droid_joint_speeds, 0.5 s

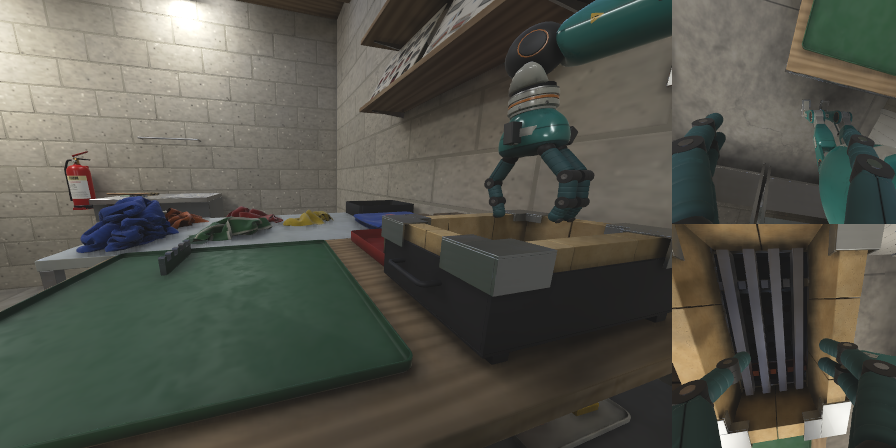R joints 115 110 -97 107 -72 89 30, 376 -471 157, -11 2 -99, -98 19 11, 75, tips 0 -46 145, 12 46 146, -12 46 146. L joints 112 114 -59 125 -55 108 -46, 301 364 303, 0 0 -100, 0 -100 0, 126, tips 0 75 145, 12 -74 147, -12 -74 147. Torso joints 436. Base. Head -26 12. Camera 187 -40 207, 88 -43 -20, -43 -90 0

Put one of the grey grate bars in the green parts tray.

[-0.08, -0.01, -0.04, 0.03, -0.03, -0.13, 0.00, 0.71, 0.000, 0.020, 0.000, 0.000, -0.032, 0.000, 0.000, -0.032, 0.000, 0.00, 0.00, 0.00, 0.00, 0.00, 0.00, 0.00, 0.00, 0.000, 0.000, 0.000, 0.000, 0.000, 0.000, 0.000, 0.000, 0.000, 0.000, 0.000, 0.000, 0.000, 0.00, 0.00]
